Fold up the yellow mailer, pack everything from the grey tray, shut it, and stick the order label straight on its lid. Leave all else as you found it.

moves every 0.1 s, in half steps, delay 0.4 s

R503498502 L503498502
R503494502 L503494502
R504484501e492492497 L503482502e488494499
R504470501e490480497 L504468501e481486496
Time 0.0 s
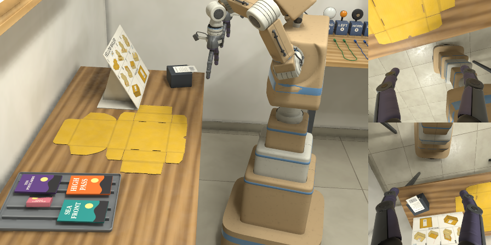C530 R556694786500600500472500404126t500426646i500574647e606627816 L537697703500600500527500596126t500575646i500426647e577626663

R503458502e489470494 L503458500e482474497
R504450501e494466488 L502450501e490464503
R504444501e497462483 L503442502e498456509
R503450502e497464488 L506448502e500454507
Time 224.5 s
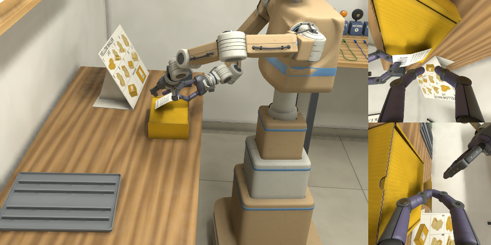C530 R504733712416523450473404500000t500498644i500508645e570708801 L485723696469574560411500454020t500518646i500482646e548643624

R509510502500500483500 L498538553500498520500
R507506500e488490506 L499548534501498516500
R503500500501498496500e489492504 L501556516e500560517
Re495496504 L502556504500500503500e503560512
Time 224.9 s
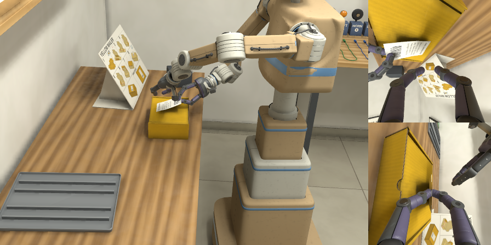C530 R506738712420534451460408500000t500498644i500508645e571708802 L484725702463571559411492454020t500518646i500482646e547645626

R503496500500500500500 L504552498
L504540498
L503526500
R502498501 L503520500
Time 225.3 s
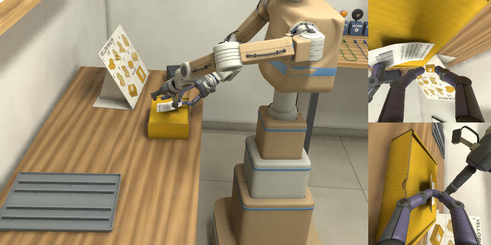C530 R507740712423540450454411500000t500498644i500508645e570707804 L484738709457568559413485454020t500518646i500482646e546658632

L501518498
L502518497
hold
Rt500525483 Li500496504
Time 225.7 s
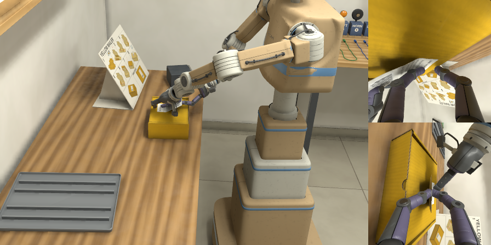C530 R507740712423539450455411500000t500498644i500508645e570707804 L484744709457567560413485454019t500518646i500483646e546663633

hold
Li500495505
Li500494505
Rt500522486i500464474 Li500493505
R501494498t500510495i500483492 Li500492504
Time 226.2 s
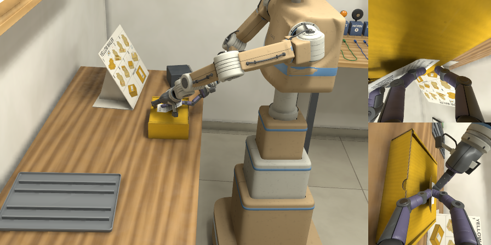C530 R507740712423539450455411500000t500498644i500508645e570707803 L484744709457567561413485454017t500518646i500485644e547665634

R500490500t500499500i500501500 Li500491504
R500490500t500497500i500503500
Rt500496500i500505500 Li500490504
Rt500483500i500514500
Rt500481500i500511501 Li500489505
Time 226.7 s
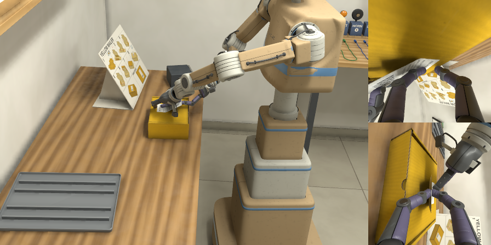C530 R507739712423539450455411500000t500497645i500509646e569707804 L484744709457567561413485454017t500518646i500485645e547664634

R507496500t500481500i500507501
R514494501t500487500 Li500488505
R520492500
R523492499t500498499 Li500488505
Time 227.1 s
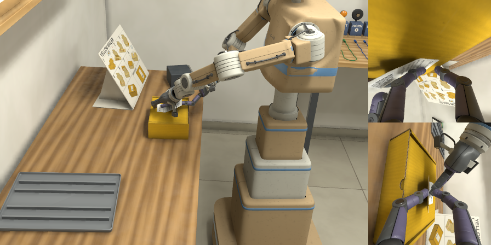C530 R507739712423539450455411500013t500487645i500517646e569707804 L484744709457567561413485453017t500518646i500484646e547664634

R520492500t500502499
Rt500504499
Rt500505499
Rt500506499 Li500490504
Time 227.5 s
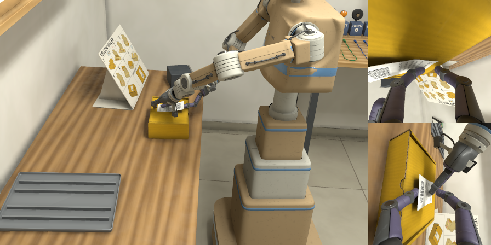C530 R507738713422539451455411500034t500470646i500521646e570707804 L484744709457566561413486454020t500518646i500482646e547664633

Rt500506499
Rt500506499
hold
Rt500504499 L503514500
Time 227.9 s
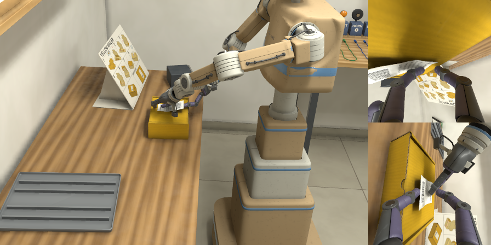C530 R508738713422539451456410500031t500473646i500521646e570707804 L484744709457566561413486453020t500518646i500482647e547664633

R507496500 L503508500
Rt500503500 L503506500
Rt500502500
Rt500500501 Li500492503
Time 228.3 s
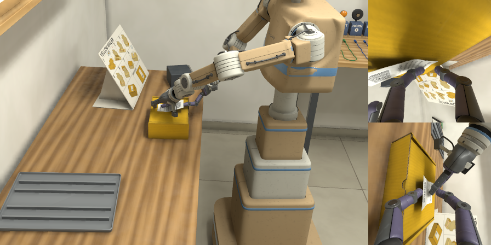C530 R509738712422539451455411500026t500478646i500521646e570707804 L484744709457567561413486453020t500518646i500482647e547664633

Rt500498500
Rt500498500
hold
Li500493502
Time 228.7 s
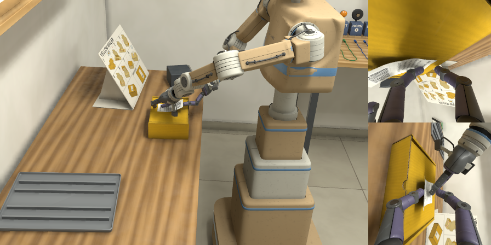C530 R510737712423539450455411500024t500481646i500521646e571707804 L484744708456567560413485453021t500518646i500480648e547664633

hold
hold
Li500494502
hold
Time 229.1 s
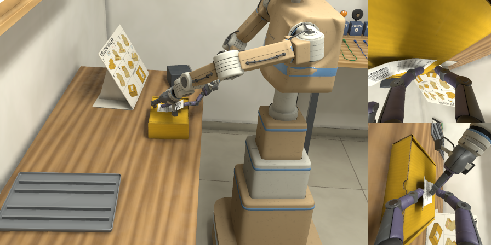C530 R510737712423539450455411500026t500479646i500521646e571707804 L484744708456567560413485453021t500518646i500481648e547664633

R500498503
Li500494502
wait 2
R522488507 Li500495502
R544478515
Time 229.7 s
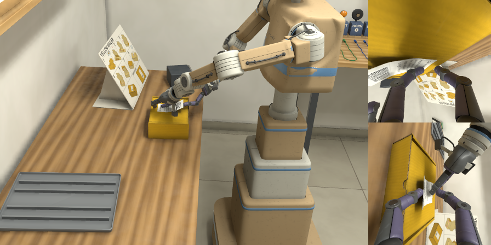C530 R509738713423539450455411500026t500478646i500521646e571707805 L484744708456567560413485453021t500518646i500481647e547664633

R554468535502498501500
R548462556505494504500e512484558 L504504501
R526472579511486506500e500454594 L510484510498500496500
R505486598516480509500e495422621 L521462515497500490500i500495501
R497492605519476511500 L549456514499500484500i500500499
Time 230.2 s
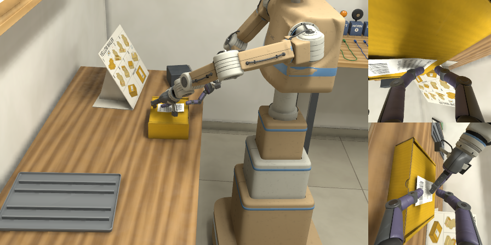C530 R514735714423540450455411500026t500478646i500521646e572708806 L484744709457567560413485453021t500518646i500481647e547664633

R497494602520474510500 L578470505500500480500i500504498
R498496583517478507500 L578496498499500477500i500505499e501478486
R498496560512484504500 L560518497499502477500
R498498533 L531530498501502481500
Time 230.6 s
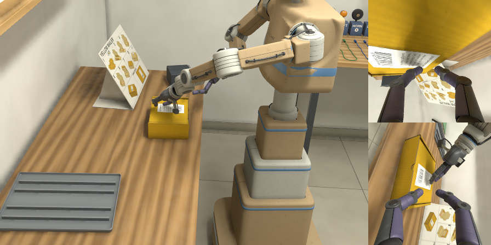C530 R520730730426541446458410489026t500478646i500521646e574699825 L485741710459569559412488453025t500518646i500477649e546660633

R499498512 L513534500501500488500
R502498501502498501500 L504528498499500494500
L502520497
R504498498500500500500 L505516496
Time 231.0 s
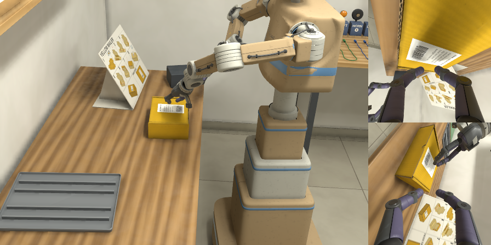C530 R519729749432544441467410472026t500478646i500521646e578681844 L501740711471575559411503454020t500518646i500482647e546657630

R501498498 L507516498500500500500t500503501
L508516499500500510500
L508516499499500522500t500504502
L510514497498500526500t500505503
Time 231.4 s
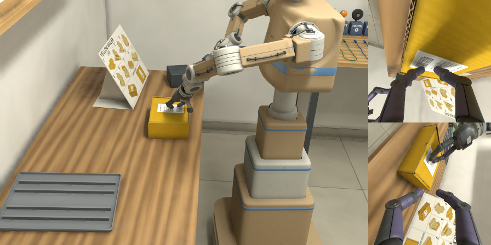C530 R519729750433544440468410471026t500478646i500521646e578680844 L501744711473576559412505453018t500516645i500482647e546659631

L506514495498500526500
L505514494498500516500i500497501
L500514493t500499499
Lt500498499
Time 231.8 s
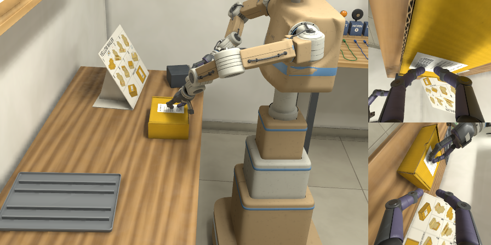C530 R519730750433544440467410471026t500478646i500521646e578680844 L501745711464572560412495453018t500518646i500484646e547662628

Li500495503
hold
Li500494504
R501498496
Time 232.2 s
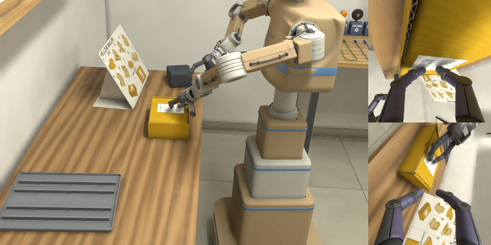C530 R519730750433544440467410471026t500478646i500521646e578680844 L502745712458567561412487453019t500521647i500484645e548663627

R502498494
Li500493504
hold
Li500492505
hold
